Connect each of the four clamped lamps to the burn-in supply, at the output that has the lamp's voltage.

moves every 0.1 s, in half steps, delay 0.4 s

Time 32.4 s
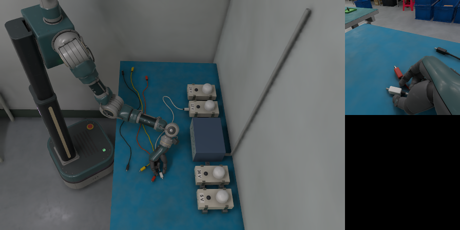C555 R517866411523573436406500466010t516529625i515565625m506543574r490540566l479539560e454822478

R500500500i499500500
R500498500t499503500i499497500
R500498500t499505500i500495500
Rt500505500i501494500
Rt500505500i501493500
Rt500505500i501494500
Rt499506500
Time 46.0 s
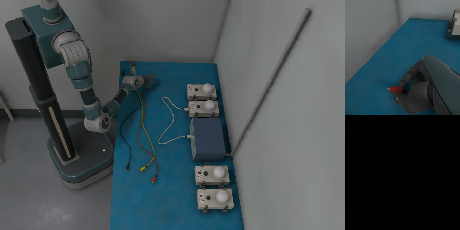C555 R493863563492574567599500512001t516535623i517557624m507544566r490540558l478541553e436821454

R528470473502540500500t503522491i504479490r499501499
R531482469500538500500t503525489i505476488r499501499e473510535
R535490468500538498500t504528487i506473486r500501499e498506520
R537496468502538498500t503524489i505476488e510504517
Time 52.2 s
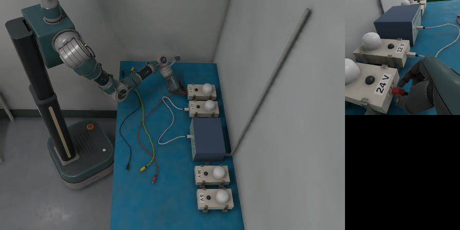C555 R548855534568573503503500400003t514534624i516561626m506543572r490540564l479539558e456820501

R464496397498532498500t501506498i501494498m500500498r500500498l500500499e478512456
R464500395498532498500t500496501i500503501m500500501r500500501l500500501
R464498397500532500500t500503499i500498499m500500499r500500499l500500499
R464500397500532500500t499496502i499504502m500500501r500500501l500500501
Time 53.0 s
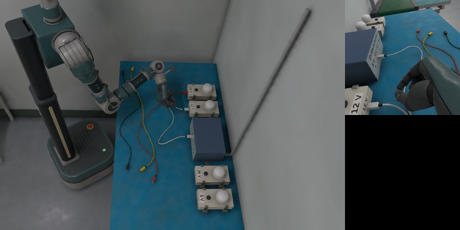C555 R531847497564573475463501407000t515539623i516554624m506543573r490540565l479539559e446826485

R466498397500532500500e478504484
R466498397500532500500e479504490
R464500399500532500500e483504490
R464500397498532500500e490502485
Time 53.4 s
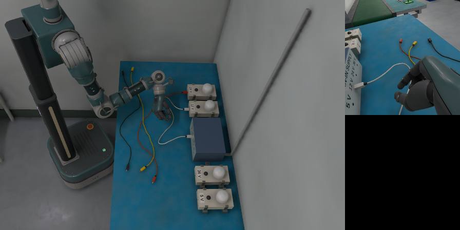C555 R524847474556573461442501418000t515537624i516557626m506543574r490540566l478539560e440827479

R466500397498532500500e494498482
R466498395500532500500e500496482
R466498395500532500500e504498502
R466500397500532500500e512500519
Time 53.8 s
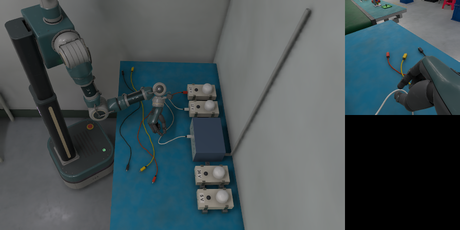C555 R516847452545573449425500434000t515537624i516557626m506543574r490540566l478539560e436828477

R466512401500532500500e519498508
R466528403498532500500e523494490
R471542412498532500500e532492497
R475554430500532500500e541490506
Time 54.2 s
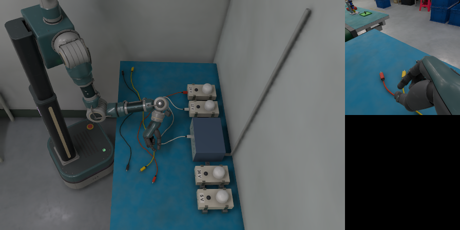C555 R509847429532573440412500453000t515537624i516557626m506543574r490540566l478539560e436827477

R484548455500526500500e541490512
R490528477500514500500e529492511
R495510492500506500500e515496509
R496502500e506498503
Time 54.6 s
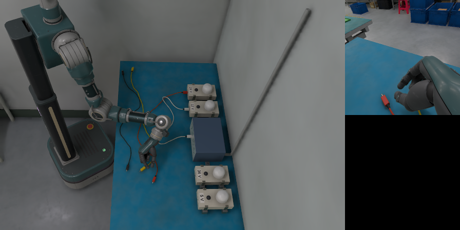C555 R502856410517573434403500475000t515537624i516557626m506543574r490540566l478539560e442826476

hold
hold
hold
R502514498
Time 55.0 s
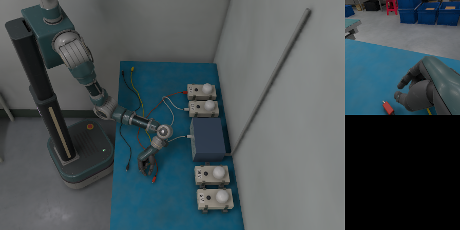C555 R501860407512573433402500482000t515537624i516557626m506543574r490540566l478539560e446825478

R504526496e515496507
R502530496e515496513
R500526500e513496511
R511514493e522490498
R525504486
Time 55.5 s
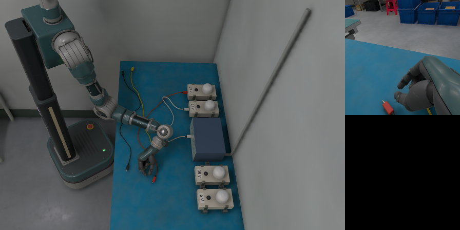C555 R502862407512573433402500482000t515537624i516557626m506543574r490540566l478539560e447825479

R536504480
R544504480l501500500
R547504483
R539498492t500497500i500503500
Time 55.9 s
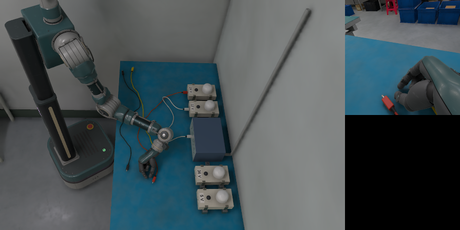C555 R504866405512573433402500482000t515537624i516557626m506543574r490540566l478539560e452823479

R523476506t499491501i499508500
R512454517t499490501
R512452539t500494500
R518464557t500498500e517496547
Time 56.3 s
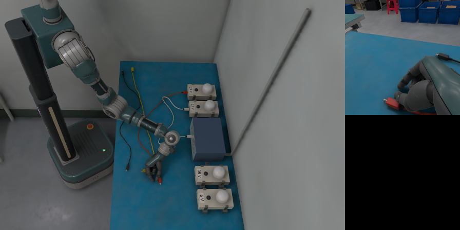C555 R513866402512573433402499482000t516538624i516557626m506543574r490540566l479539560e461818475

R515478549e518494542
R506490525e510494521
R499496506
hold
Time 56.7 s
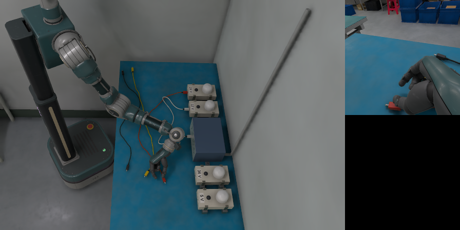C555 R517859407512573433402500482011t515528625i515564626m506543574r490540566l479539560e463818481

hold
hold
R501510490500492500500
R502522480500482500500
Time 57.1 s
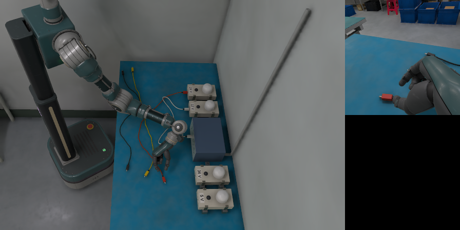C555 R519857412512573433402500482011t515528625i515565626m506543574r490540566l479539560e464817484

R503532472500478498500
R503534474500480498500
R504528480500488500500
R503522488
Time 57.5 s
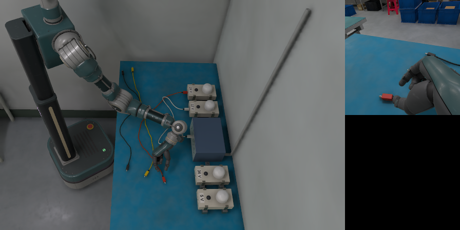C555 R519858411515573433402500478011t515528625i515565626m506543574r490540566l479539560e462818483

R501514494
R498508498
hold
hold
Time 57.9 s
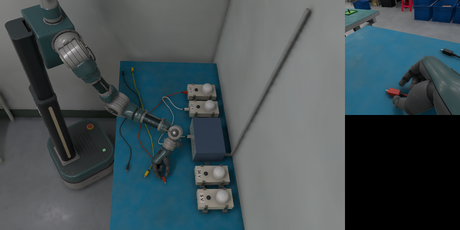C555 R521865406522573435406500467011t515528625i515565626m506543574r490540566l479539560e461819480

R498500500
R498496502t499504500i500497500
Rt499506500i500495500
R498496502t500506500i501494500
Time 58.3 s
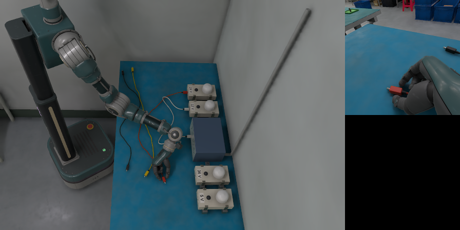C555 R521866405523573435406500467011t516528625i515564626m506543574r490540566l479539560e461819479

Rt500506500i501494500
Rt500505500i501494500
Rt500507498i500493498
Rt502519493i503481492m500500497r500500498l500500498
Rt504530486i506471485r500500497
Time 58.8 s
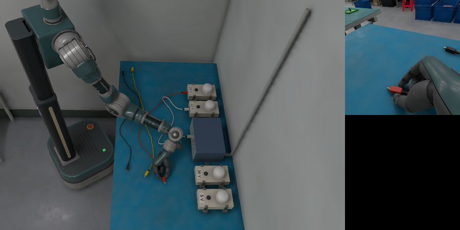C555 R521866406522573436406500467003t515534625i516560626m506543574r490540566l479539560e461819480

R498496500t504533484i506469483m500500497r500500497l500500497
R496480500500492498500t504534483i506468482m500500497r500500497
R496462500500484498500i507467482m500500497r500500497l501501498
R494444505498474498500t505533484m500500497r500500497l501501498
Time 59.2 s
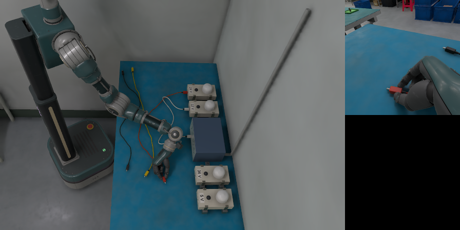C555 R521866406522573436406500467000t515536625i516557626m506543573r490540565l479539559e461819480

R497434514498464498500m500500497r500500497l500501498
R501440534498460498500
R509454549498460498500m500500497r500501497l500500498
R514472561498460498500
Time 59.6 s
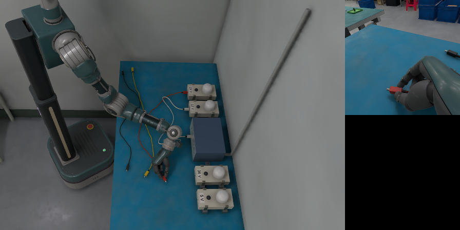C555 R521861406528573438408501460000t514537624i516557626m506544569r490540561l479540556e455822481

R515486567498460498500m500500497l500501498e449514511
R515494571498460498500e445512487
R517498571498460498500m500501498r499501499l500501499e446510461
R517500569500460498500e450506445
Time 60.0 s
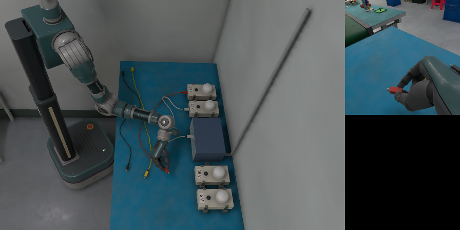C555 R523850414545572448424501435000t514536624i516557626m506544566r490541558l479541553e443827486

R517500569500460498500e458500436
R521500568500460498500e469494431
R524504566500460498500e481490429
R533514555500460498500e495488444
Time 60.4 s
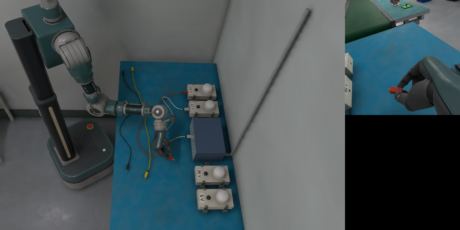C555 R528849430559571462446501416000t514536624i516557626m507545563r490542557l478542552e431829480

R544524542500460498500e502490462
R552532523500460498500e511488465
R551534507498462498500e514488460
R534524501500474498500e511490471
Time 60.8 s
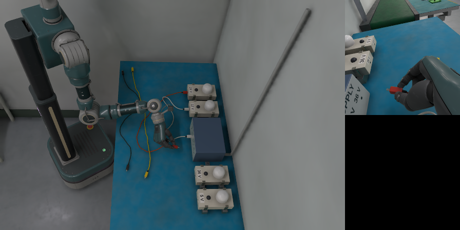C555 R533850444568571480472501404000t514536624i516557626m507545563r490542556l478542551e426827467

R516510498
R504502500500498500500
hold
Rt507533484i507468483r500501499
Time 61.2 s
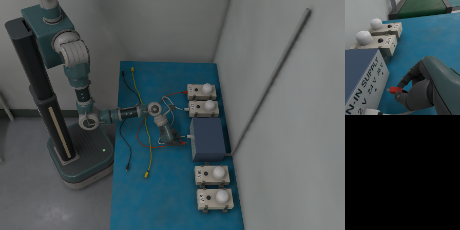C555 R544857449571570499499500400000t514536624i516557626m507545563r490542556l478542551e428825460

hold
R500496500
R506496499500504502500
R510494499499508506500
